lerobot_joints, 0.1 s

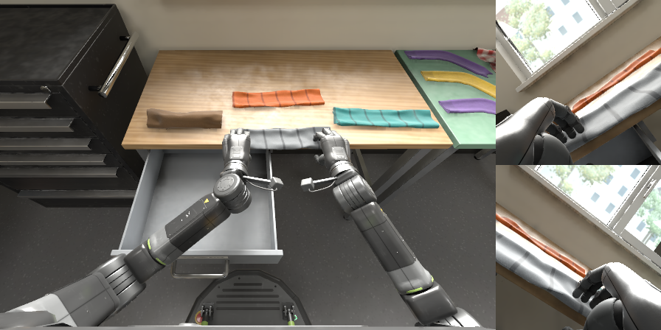R joints 4 27 -19 111 -17 -34 47, 527 -219 777, 62 5 -79, 79 0 62, 41, tips 15 19 125, 21 75 125, 4 77 126, -12 74 122, -27 90 109. L joints 22 11 -51 101 -42 -58 66, 528 9 778, 61 -5 -79, -79 0 -61, 42, tips 15 -17 125, 21 -74 125, 4 -75 125, -13 -75 122, -27 -77 109. Torso joints 247. Base. Head 0 52. Camera 105 -1 1322, 55 0 -84, 0 -100 0
{"right_j1.pos": 4.4, "right_j2.pos": 27.2, "right_j3.pos": -18.8, "right_j4.pos": 111.1, "right_j5.pos": -17.3, "right_j6.pos": -34.3, "right_j7.pos": 46.9, "right_grip.pos": 43, "right_thumb_x.pos": 15.4, "right_thumb_y.pos": 19.5, "right_thumb_z.pos": 124.6, "right_index_x.pos": 21.2, "right_index_y.pos": 74.7, "right_index_z.pos": 125.5, "right_middle_x.pos": 4.1, "right_middle_y.pos": 77.2, "right_middle_z.pos": 125.6, "right_ring_x.pos": -12.4, "right_ring_y.pos": 74.1, "right_ring_z.pos": 121.8, "right_little_x.pos": -27.4, "right_little_y.pos": 89.9, "right_little_z.pos": 109.0, "left_j1.pos": 22.5, "left_j2.pos": 11.2, "left_j3.pos": -51.2, "left_j4.pos": 100.9, "left_j5.pos": -41.6, "left_j6.pos": -58.2, "left_j7.pos": 66.5, "left_grip.pos": 44, "left_thumb_x.pos": 15.2, "left_thumb_y.pos": -17.5, "left_thumb_z.pos": 124.6, "left_index_x.pos": 21.2, "left_index_y.pos": -74.5, "left_index_z.pos": 125.2, "left_middle_x.pos": 4.1, "left_middle_y.pos": -75.1, "left_middle_z.pos": 125.4, "left_ring_x.pos": -12.6, "left_ring_y.pos": -74.5, "left_ring_z.pos": 121.7, "left_little_x.pos": -27.2, "left_little_y.pos": -77.4, "left_little_z.pos": 109.5, "t1.pos": 246.7, "forward.pos": 0.0, "left.pos": 0.0, "turn_left.pos": 0.0, "pan.pos": 0.0, "tilt.pos": 51.9}

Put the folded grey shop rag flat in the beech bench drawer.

{"right_j1.pos": 2.7, "right_j2.pos": 24.3, "right_j3.pos": -16.7, "right_j4.pos": 109.5, "right_j5.pos": -22.2, "right_j6.pos": -29.0, "right_j7.pos": 48.0, "right_grip.pos": 34, "right_thumb_x.pos": 15.4, "right_thumb_y.pos": 23.5, "right_thumb_z.pos": 124.6, "right_index_x.pos": 21.2, "right_index_y.pos": 69.7, "right_index_z.pos": 125.5, "right_middle_x.pos": 4.1, "right_middle_y.pos": 71.1, "right_middle_z.pos": 125.6, "right_ring_x.pos": -12.4, "right_ring_y.pos": 70.1, "right_ring_z.pos": 121.8, "right_little_x.pos": -27.1, "right_little_y.pos": 90.3, "right_little_z.pos": 108.8, "left_j1.pos": 21.5, "left_j2.pos": 11.3, "left_j3.pos": -51.6, "left_j4.pos": 99.2, "left_j5.pos": -48.1, "left_j6.pos": -55.3, "left_j7.pos": 71.0, "left_grip.pos": 35, "left_thumb_x.pos": 15.2, "left_thumb_y.pos": -22.5, "left_thumb_z.pos": 124.6, "left_index_x.pos": 21.2, "left_index_y.pos": -69.5, "left_index_z.pos": 125.2, "left_middle_x.pos": 4.1, "left_middle_y.pos": -70.1, "left_middle_z.pos": 125.4, "left_ring_x.pos": -12.6, "left_ring_y.pos": -69.5, "left_ring_z.pos": 121.7, "left_little_x.pos": -27.2, "left_little_y.pos": -73.3, "left_little_z.pos": 109.5, "t1.pos": 246.7, "forward.pos": 0.0, "left.pos": 0.0, "turn_left.pos": 0.0, "pan.pos": -0.1, "tilt.pos": 51.9}
